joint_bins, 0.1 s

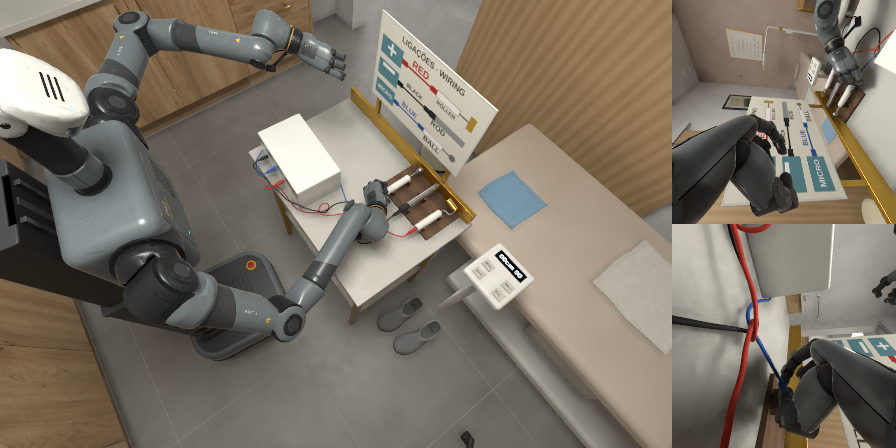R joints 27 27 -31 82 68 -33 -86, 691 -81 834, 72 12 -69, 2 98 19, 0, tips 16 34 107, 25 55 110, 6 45 64, -13 42 57. L joints 45 79 -43 115 66 -27 -29, 675 216 1118, 74 7 -67, -27 94 -21, 14, tips 18 -25 107, 26 -67 109, 6 -43 75, -13 -40 67. Torso joints 680. Base. Camera 293 -487 1827, 19 35 -92, 88 -47 0

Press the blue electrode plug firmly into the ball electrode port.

128 128 128 128 128 128 128 1 128 127 128 128 129 128 128 128 128 128 128 128 128 128 128 128 128 128 128 37 128 128 128 128 128 128 128 128 128 128 128 128 128 128 128 128
